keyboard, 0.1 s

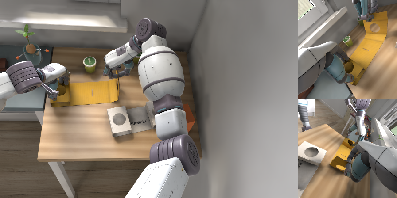R -10 945 659, 2 100 0, -99 2 -15, 0, tips 24 48 132, 29 66 136, 9 54 81. L -239 992 610, 0 100 0, -33 0 -94, 63, tips 22 -16 153, 30 -100 155, 6 -99 155. Base. Camera 1051, 11 86 51, 99 -12 0

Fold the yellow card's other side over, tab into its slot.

R> a11 r2 s1 l4
